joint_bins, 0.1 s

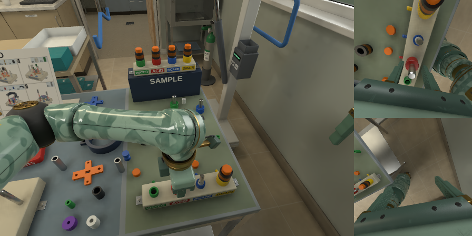R joints 99 74 -75 115 145 -131 90, 405 -369 1079, 0 0 -100, -1 -100 0, 110. L joints 80 18 -86 116 114 -118 -117, 349 20 926, 0 0 -100, -96 -27 0, 47. Torso joints 325. Base. Head 5 45. Camera 152 7 1364, 70 6 -71, 9 -100 0

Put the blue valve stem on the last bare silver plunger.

128 128 128 128 128 128 128 255 142 130 129 130 144 128 139 109 128 128 128 128 128 128
